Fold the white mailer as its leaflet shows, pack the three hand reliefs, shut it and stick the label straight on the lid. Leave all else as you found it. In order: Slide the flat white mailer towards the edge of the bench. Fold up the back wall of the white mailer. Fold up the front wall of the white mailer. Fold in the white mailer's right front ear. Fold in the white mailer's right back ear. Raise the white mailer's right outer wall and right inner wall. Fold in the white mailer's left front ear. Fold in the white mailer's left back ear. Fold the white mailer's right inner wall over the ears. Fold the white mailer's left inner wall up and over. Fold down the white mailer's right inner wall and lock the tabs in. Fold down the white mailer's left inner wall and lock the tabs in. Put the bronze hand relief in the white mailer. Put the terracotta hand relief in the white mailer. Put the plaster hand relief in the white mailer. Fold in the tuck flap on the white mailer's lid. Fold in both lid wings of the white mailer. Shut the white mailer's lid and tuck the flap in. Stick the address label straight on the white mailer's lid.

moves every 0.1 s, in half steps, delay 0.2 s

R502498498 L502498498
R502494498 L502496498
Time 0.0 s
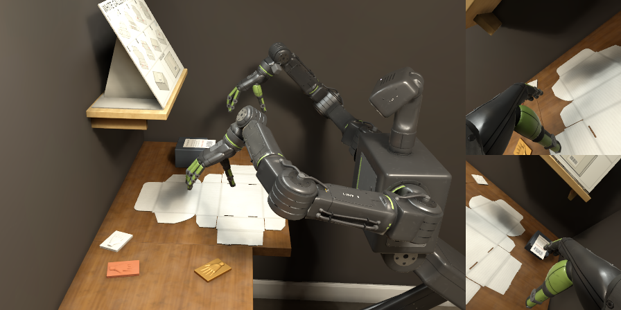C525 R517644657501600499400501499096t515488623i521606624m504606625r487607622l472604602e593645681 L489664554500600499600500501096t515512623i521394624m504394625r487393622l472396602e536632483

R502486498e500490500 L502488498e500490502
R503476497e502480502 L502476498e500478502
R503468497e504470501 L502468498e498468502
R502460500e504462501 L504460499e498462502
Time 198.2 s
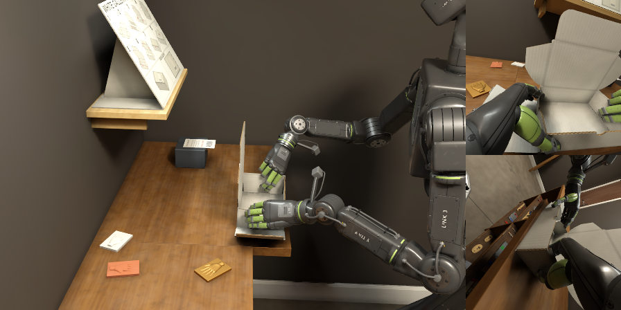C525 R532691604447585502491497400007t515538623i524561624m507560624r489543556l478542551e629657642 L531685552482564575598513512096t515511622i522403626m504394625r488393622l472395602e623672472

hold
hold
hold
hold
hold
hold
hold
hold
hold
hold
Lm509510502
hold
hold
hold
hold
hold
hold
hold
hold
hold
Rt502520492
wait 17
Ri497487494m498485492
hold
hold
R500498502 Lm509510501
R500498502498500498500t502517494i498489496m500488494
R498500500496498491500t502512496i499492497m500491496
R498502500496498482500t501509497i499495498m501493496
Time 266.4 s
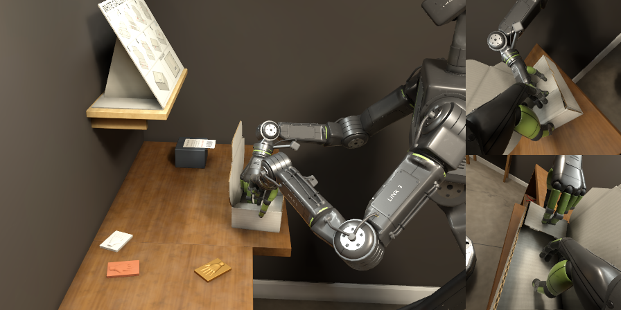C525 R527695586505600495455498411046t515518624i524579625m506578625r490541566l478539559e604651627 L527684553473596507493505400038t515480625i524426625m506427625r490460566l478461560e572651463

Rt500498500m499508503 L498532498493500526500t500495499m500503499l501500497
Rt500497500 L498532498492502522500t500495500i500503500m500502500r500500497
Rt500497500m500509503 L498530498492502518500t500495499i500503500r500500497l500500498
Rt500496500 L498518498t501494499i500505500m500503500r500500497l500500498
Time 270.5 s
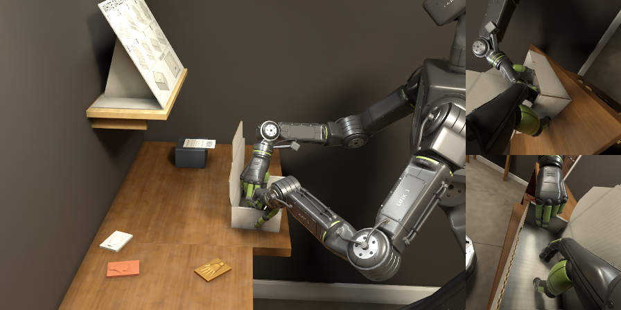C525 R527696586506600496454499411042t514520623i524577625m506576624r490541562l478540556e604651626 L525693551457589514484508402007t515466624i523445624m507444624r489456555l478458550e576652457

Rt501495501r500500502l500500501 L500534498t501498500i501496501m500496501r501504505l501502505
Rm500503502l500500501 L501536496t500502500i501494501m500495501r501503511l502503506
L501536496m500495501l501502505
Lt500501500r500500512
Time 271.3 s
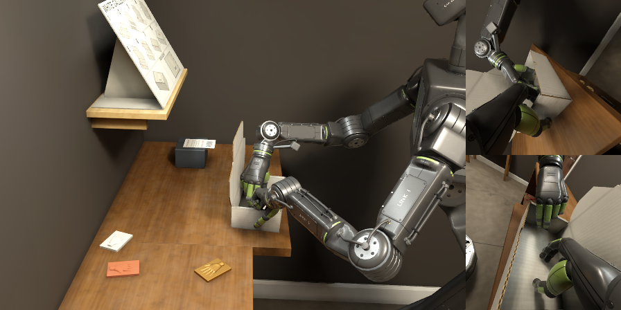C525 R527695586506600496454499411044t514518624i523578625m506576624r490541565l478539559e604651626 L525692552456588516484510402017t515469624i524438625m507437625r490460561l478461558e577652457

Lr500498510l501500502
L502540498t500495500i500504500m500505500r500499509l501500501
R507516505502500502500 L502530498488500492500r500499506
R509508504506500507500 L502516500484502493500t500495500i500504500m500505500r500499505
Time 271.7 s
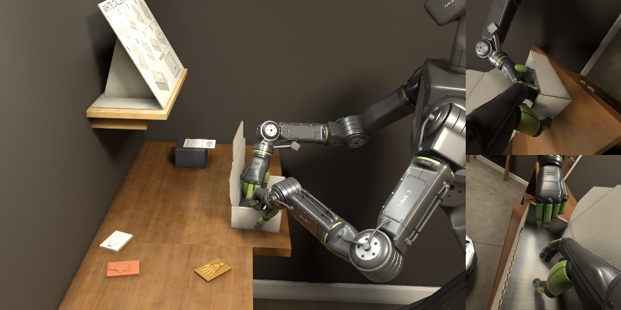C525 R527695586506600496454499411044t514518624i523578625m506576624r490541565l478539559e604651626 L525692551456588517484511402015t515468624i524438625m507438625r490460562l479461559e577652457

R511494502506500507500 L500510502485502495500t501500500i500505500m500505500
R510476500503498505500 L502504500487500497500t500501500m500505500r500500503
R507452494t500498500i500501500r500500501l500500501 L504502491491498498500i500505500m500503500
R506432491498496502500 L506504482494496499500t500496499i499501500m499502499
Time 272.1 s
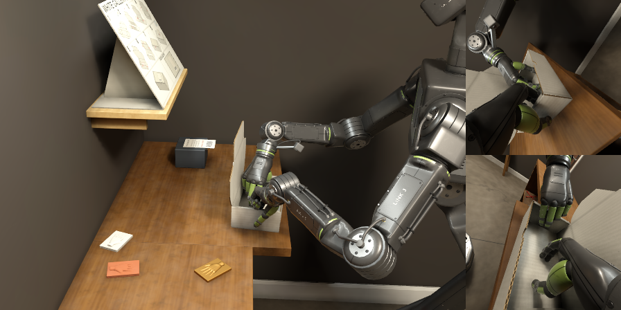C525 R528694586501600500455500411049t515515624i523578625m506579626r490541565l478539559e607653629 L524692551458590510484503401008t515467625i524444626m507444626r490460564l479461559e575651458

R507420484497494503500 L509504465496494499500t501489497i498504498m499505497r500500499l500500499
R506416482497492503500 L510504453498492498500t501483495i498507497m499508496r500500497l501500497
R510426490496496501500 L509504453500492500500t501482494i498508496m499509495
R515444501494504501500 L508504460500494500500i499508497r500500497l501499497
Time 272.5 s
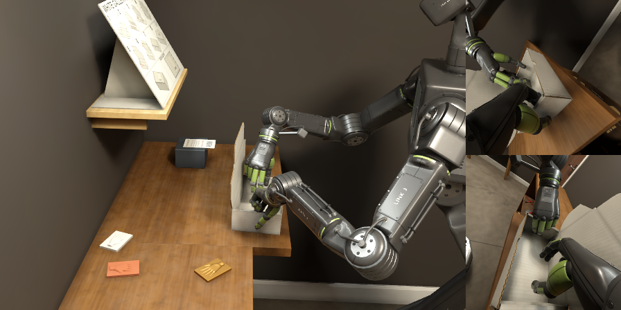C525 R529677583498600498459497409050t515514624i524579625m506579626r490541566l478539560e605649631 L525692545458591506488501401005t515465624i523445625m506445625r490460563l479461558e577649454

R524458515495516503500 L508504461498494500500i499509497m500509496r500500497l501500497
R533466530495526503500 L506502462498494498500
R542474542493536504500 L506504462498494498500r500499497l500500498
R547484547493540504500 L507504466498494500500
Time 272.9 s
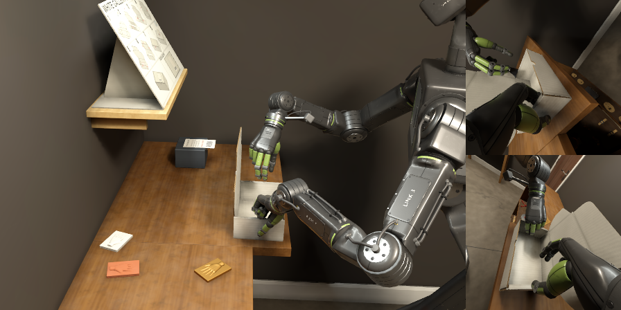C525 R533667586496600494449493414050t515514624i524579625m506579626r490541566l478539560e609650636 L526692537458591504493501400004t515464624i524445625m507444626r490460560l479461555e581647446

R533492532497526503500 L507504476r500499498l500500498
R510496510
R500498500500502500500 L501504496500498498500r499499498l500499498
hold
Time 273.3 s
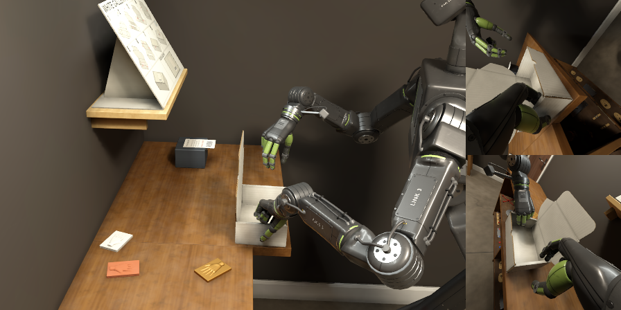C525 R540665593492599492434489426050t515514624i524579625m506579626r490541566l478539560e619653641 L528692532457590503495501400004t515464624i524445625m507444626r490459557l479461553e583645443

R502500500
hold
Lt502483494r500499500l500499499
R502500500
R500502500
hold
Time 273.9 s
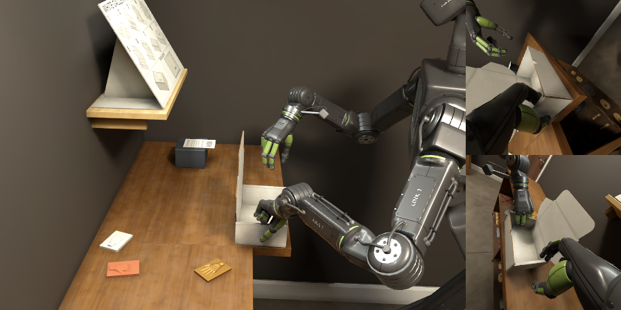C525 R539665593492599492433489426050t515514624i524579625m506579626r490541566l478539560e619653641 L527692532458591503496501400004t515464624i524445625m507444626r490458556l478459551e583645443

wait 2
L502502498t501491497i499504498m499505497
Lt500499500i500501500m500501500
L502498500t500502500i500498500m500498500
L502494500t500504500i500496500m500496500
L502488500t500508499i501489500m500490499r500501502l500501501
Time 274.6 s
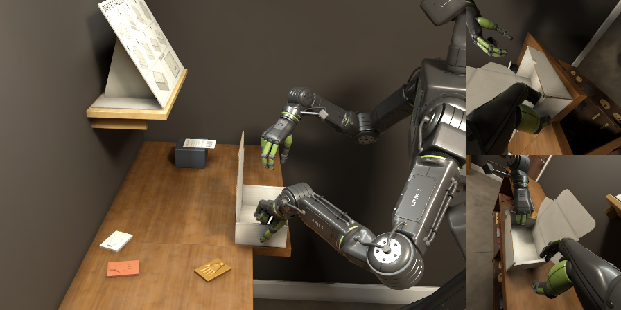C525 R539665593493599492433489426050t515514624i524579625m506579626r490541566l478539560e619653641 L527692532458591503496501400006t515465625i525444626m507443626r490457556l478458551e583644443

L502478500t500520499i500479499m500483499l500501503
L502472500t500515500i499483500m500483500r500502506l501502506e498498500
L502466500m499489500r500501504
L506462499503494497500l501500502
